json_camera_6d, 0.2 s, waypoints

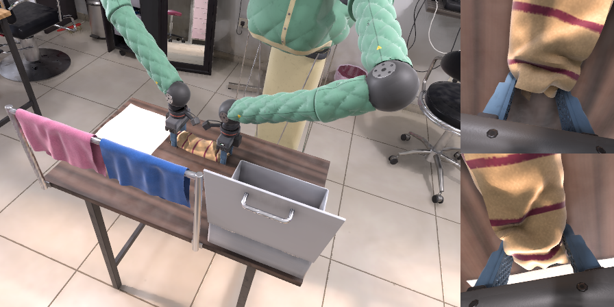R -202 -58 1305, -10 71 70, -40 61 -68, 56. L -14 11 1260, -9 72 69, 39 -61 69, 47. Camera 1653, 10 -72 -69
{"right": {"position": [-0.202, -0.058, 1.305], "rotation": [0.913, 0.341, -0.223, -0.395, 0.614, -0.683], "gripper": 0.056}, "left": {"position": [-0.014, 0.011, 1.260], "rotation": [-0.914, -0.337, 0.226, 0.395, -0.611, 0.686], "gripper": 0.047}}

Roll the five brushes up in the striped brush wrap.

{"right": {"position": [-0.201, -0.059, 1.305], "rotation": [0.914, 0.339, -0.224, -0.395, 0.608, -0.688], "gripper": 0.053}, "left": {"position": [-0.014, 0.010, 1.259], "rotation": [-0.914, -0.337, 0.226, 0.395, -0.611, 0.686], "gripper": 0.044}}
